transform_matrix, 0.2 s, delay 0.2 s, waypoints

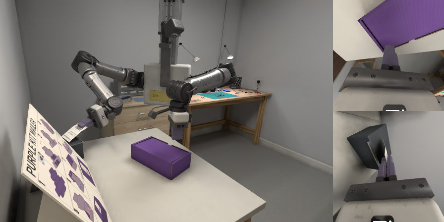R 632 -258 121, 79 -50 -34, 29 -19 94, 0. L 660 150 136, 0 0 -100, -93 -38 0, 0. Base. Camera 1341 214 437, -95 -15 -29, -17 98 4
right matrix: 0.538 0.287 0.793 0.632 0.843 -0.186 -0.505 -0.258 0.003 0.940 -0.342 0.121; gripper: 0.000
left matrix: 0.376 -0.927 -0.005 0.660 -0.927 -0.376 0.002 0.150 -0.004 0.004 -1.000 0.136; gripper: 0.000
base: 0.000 0.000 0.000

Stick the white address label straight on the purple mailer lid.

right matrix: 0.546 0.286 0.787 0.582 0.838 -0.189 -0.512 -0.206 0.003 0.939 -0.343 0.151
left matrix: 0.260 -0.966 -0.001 0.698 -0.966 -0.260 0.000 0.153 -0.001 0.001 -1.000 0.132
